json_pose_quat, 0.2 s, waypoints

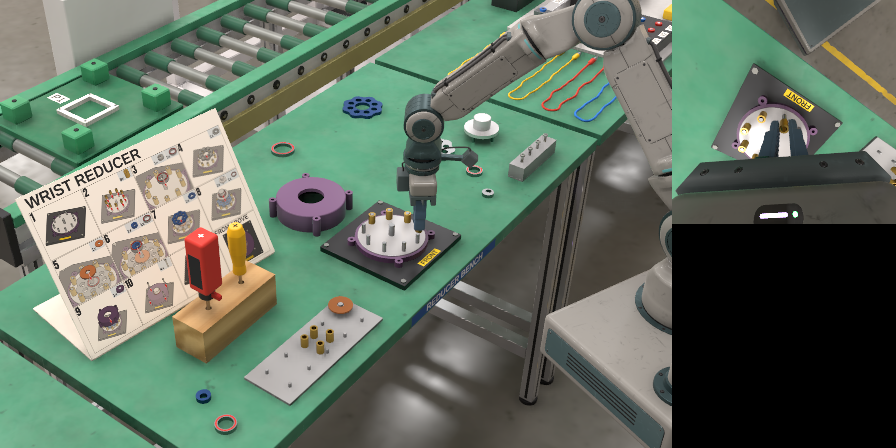R 484 263 78, 0 0 -100, -87 50 0, 13. Base. Camera -707 1140 1152, 70 -41 -59, -51 -86 0
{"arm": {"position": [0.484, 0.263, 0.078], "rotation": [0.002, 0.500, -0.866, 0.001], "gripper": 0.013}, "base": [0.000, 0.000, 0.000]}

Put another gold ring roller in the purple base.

{"arm": {"position": [0.484, 0.263, 0.072], "rotation": [0.001, 0.500, -0.866, 0.000], "gripper": 0.000}}
